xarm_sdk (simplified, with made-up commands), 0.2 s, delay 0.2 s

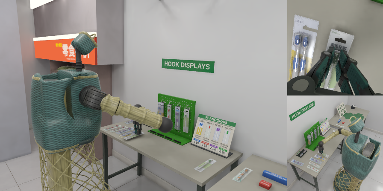R 609 42 40, 4 1 -100, 7 -100 0, 16. Base. Camera -499 -1481 798, 59 78 -21, 80 -60 2
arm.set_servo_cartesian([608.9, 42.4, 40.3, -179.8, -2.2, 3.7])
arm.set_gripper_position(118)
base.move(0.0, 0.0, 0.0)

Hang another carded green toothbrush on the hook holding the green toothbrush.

arm.set_servo_cartesian([658.7, -11.6, 110.2, -179.8, -21.8, 3.7])
arm.set_gripper_position(97)
